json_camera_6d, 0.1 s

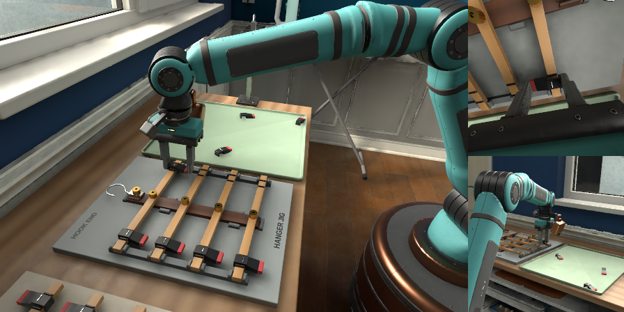R -132 22 728, -4 84 54, -97 -17 18, 49. Base. Camera 467, 4 -84 -55
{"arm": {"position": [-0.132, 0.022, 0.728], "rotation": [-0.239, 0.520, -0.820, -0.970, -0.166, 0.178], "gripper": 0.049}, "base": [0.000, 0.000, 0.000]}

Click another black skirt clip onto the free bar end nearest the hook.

{"arm": {"position": [-0.130, 0.024, 0.729], "rotation": [-0.239, 0.519, -0.820, -0.970, -0.167, 0.177], "gripper": 0.039}, "base": [0.000, 0.000, 0.000]}
